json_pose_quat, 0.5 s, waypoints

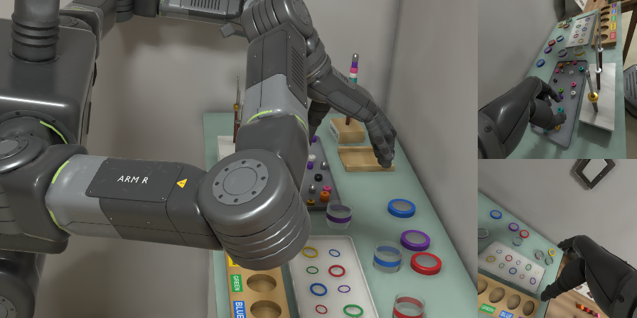R 471 -98 1055, 0 0 -100, 100 0 0, 96, tips 15 -12 123, 21 106 124, 4 106 125, -13 107 122, -28 104 102. L 440 427 851, -14 -11 -98, -64 77 0, 14, tips 15 -26 124, 15 -67 126, 6 -44 74, -10 -41 66, -21 -39 60. Base. Camera 235 -1071 1584, 8 87 -48, 100 -7 4
{"right": {"position": [0.471, -0.098, 1.055], "rotation": [0.000, 0.707, 0.707, -0.001], "gripper": 0.096, "thumb": [0.015, -0.012, 0.123], "index": [0.021, 0.106, 0.124], "middle": [0.004, 0.106, 0.125], "ring": [-0.013, 0.107, 0.122], "little": [-0.028, 0.104, 0.102]}, "left": {"position": [0.440, 0.427, 0.851], "rotation": [0.085, 0.337, -0.937, 0.030], "gripper": 0.014, "thumb": [0.015, -0.026, 0.124], "index": [0.015, -0.067, 0.126], "middle": [0.006, -0.044, 0.074], "ring": [-0.010, -0.041, 0.066], "little": [-0.021, -0.039, 0.060]}, "base": [0.000, 0.000, 0.000]}

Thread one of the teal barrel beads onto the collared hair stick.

{"right": {"rotation": [-0.001, 0.707, 0.707, -0.002]}, "left": {"position": [0.466, 0.435, 0.821], "rotation": [0.086, 0.343, -0.935, 0.030], "gripper": 0.015, "index": [0.014, -0.068, 0.126], "ring": [-0.010, -0.041, 0.065], "little": [-0.022, -0.039, 0.059]}, "base": [0.001, 0.000, 0.000]}
